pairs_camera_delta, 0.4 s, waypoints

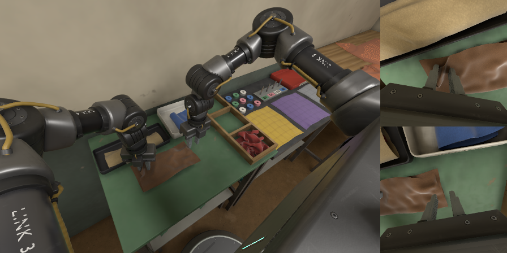R 12 67 700, -8 70 71, 81 -37 45, 28. L -179 156 661, -3 67 74, 100 -2 6, 24. Base. Camera 615, 5 -67 -74

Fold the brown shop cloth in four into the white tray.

R: position x=+0 y=+0 z=+0 | L: position x=-4 y=+1 z=+0 rotation rx=-0.1 ry=-0.1 rz=+0.0 grip=+3
